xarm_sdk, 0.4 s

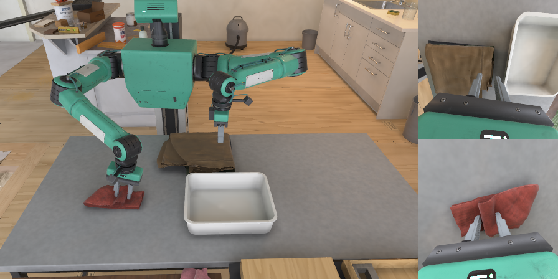R 696 -25 28, 0 -21 -98, 1 -98 21, 34. L 527 311 182, 0 0 -100, 100 0 0, 29. Base. Camera 1509 338 815, -83 -6 -55, -8 100 1
right.set_servo_cartesian([695.7, -25.3, 28.0, 168.0, -0.2, 0.4])
right.set_gripper_position(265)
left.set_servo_cartesian([527.1, 310.9, 181.6, -180.0, 0.1, 89.9])
left.set_gripper_position(227)
base.move(0.0, 0.0, 0.0)

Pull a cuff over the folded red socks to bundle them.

right.set_servo_cartesian([696.2, -29.5, 27.2, 164.7, -0.3, 0.4])
right.set_gripper_position(173)
left.set_servo_cartesian([527.2, 311.1, 181.5, -180.0, 0.1, 89.9])
base.move(-0.1, 0.1, 0.0)
